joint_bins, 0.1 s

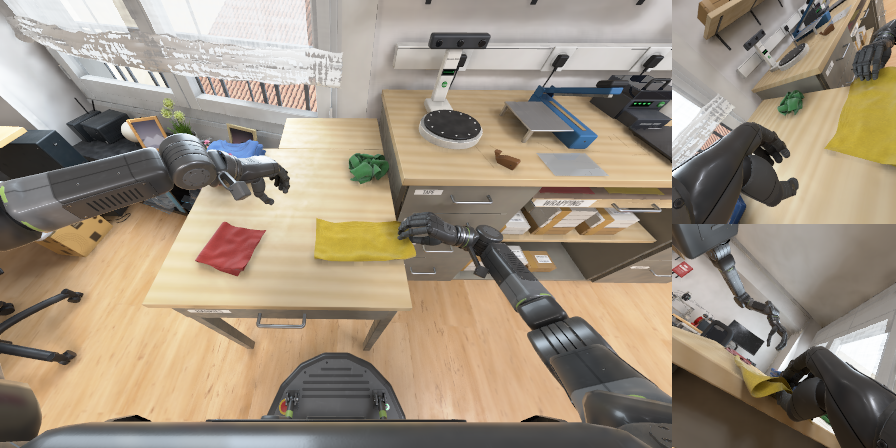R joints 30 35 -27 58 142 -83 -107, 469 -192 794, 12 86 -50, 7 49 87, 0, tips 15 43 121, 21 56 124, 4 57 124, -13 55 122, -28 57 109. L joints 89 56 -92 110 70 -40 22, 520 152 917, 13 -11 -98, -76 63 -18, 30, tips 15 -24 125, 21 -69 125, 4 -69 125, -12 -70 121, -28 -72 110. Torso joints 257. Base. Head 0 49. Camera 105 0 1338, 60 0 -80, 0 -100 0

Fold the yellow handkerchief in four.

128 128 128 128 128 128 128 0 128 128 128 128 128 128 128 128 128 128 127 128 128 127 128 128 128 128 128 128 128 128 81 128 128 128 128 128 128 128 128 128 128 128 128 128 128 128 128 128 128 128 128 128
